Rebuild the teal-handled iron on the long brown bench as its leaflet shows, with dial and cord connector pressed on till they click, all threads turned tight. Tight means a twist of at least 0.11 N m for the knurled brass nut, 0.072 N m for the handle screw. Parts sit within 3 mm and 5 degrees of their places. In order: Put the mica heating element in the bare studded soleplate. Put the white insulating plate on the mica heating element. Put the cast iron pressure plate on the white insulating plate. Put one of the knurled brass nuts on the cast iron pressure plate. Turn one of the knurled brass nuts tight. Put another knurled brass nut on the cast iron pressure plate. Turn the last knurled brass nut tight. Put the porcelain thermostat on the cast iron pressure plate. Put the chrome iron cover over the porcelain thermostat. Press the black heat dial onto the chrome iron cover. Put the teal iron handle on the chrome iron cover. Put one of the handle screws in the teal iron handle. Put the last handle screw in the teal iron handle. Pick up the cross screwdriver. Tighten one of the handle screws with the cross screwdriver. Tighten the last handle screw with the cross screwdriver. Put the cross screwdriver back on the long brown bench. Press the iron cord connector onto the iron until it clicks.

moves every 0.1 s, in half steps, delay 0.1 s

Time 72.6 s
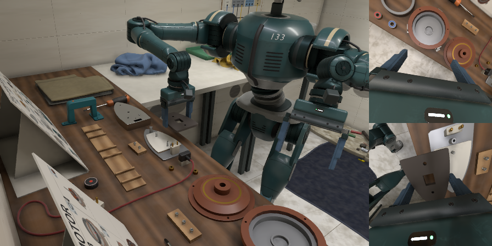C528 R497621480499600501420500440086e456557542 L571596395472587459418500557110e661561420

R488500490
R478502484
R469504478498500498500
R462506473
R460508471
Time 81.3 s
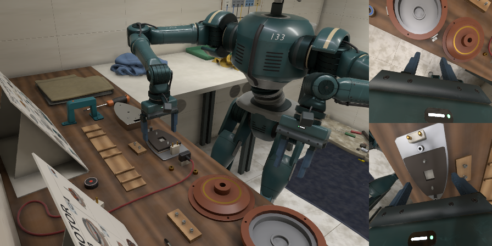C528 R483628470501600500418501443100e457562540 L567610401476594474426500567050e655564417

R484458513491524496500 L497508505
R479466516491530496500 L498502502500500500500
R477472519489534496500
R475474519487534496500
R473474520487536496500
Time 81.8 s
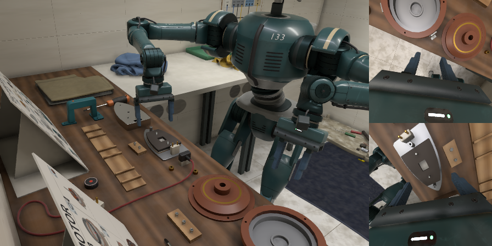C528 R478618475504599491406500466100e455559550 L566612402477594475426500568050e654564416

R473474520487536496500
R474474521487534498500
R474474521487534498500
R473474520487536498500 L500500500
R471474520488536500500
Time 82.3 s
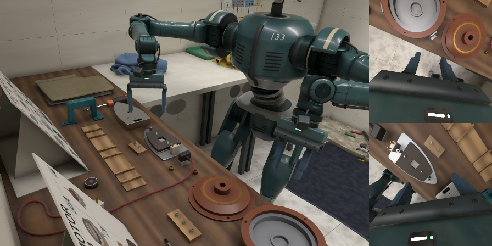C528 R471611480501597477400501499100e454558565 L566611402477594475426500568050e654564416

R469472520488536502500
R471472520488536502500
R472474522489536504500
R472474522489534504500
R471474520487534507500
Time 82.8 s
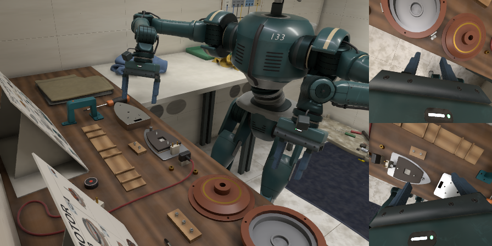C528 R463603486489594467405500532100e456557577 L566611402477594475426500568050e654564416

R471476520489536508500
R471476520489536508500e509490523
R473476520489534506500
R475478519491532506500
R479482518493524505500
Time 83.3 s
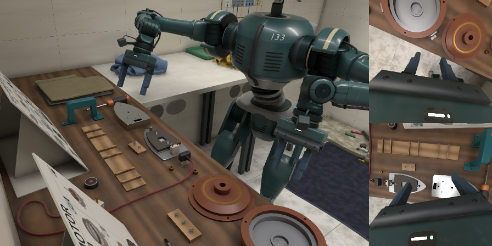C528 R455597491472589464421500561100e459556585 L566611402477594475426500568050e654565416

R480484514495518505500
R488488511498512502500
R493492505
hold
R498500502
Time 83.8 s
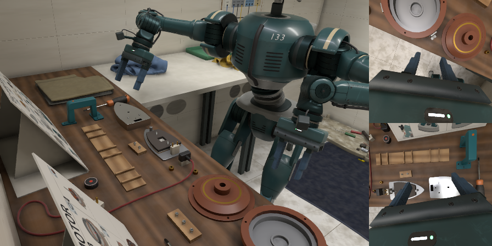C528 R452593494465587465429500571100e460556587 L566611402477594475426500568050e654565416

hold
R500500500
B500500499
B500499492
B500498479
B500496465
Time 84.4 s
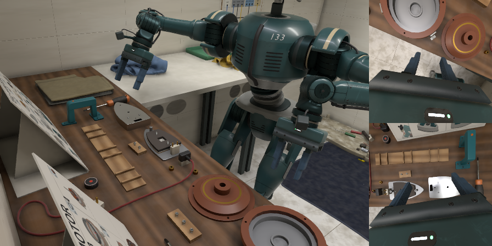C528 R451593495465587465430500571100e460556589 L565612402476594475427500568050e653565416

B499494452
B499493441
B499492433
B499492428
B499492427
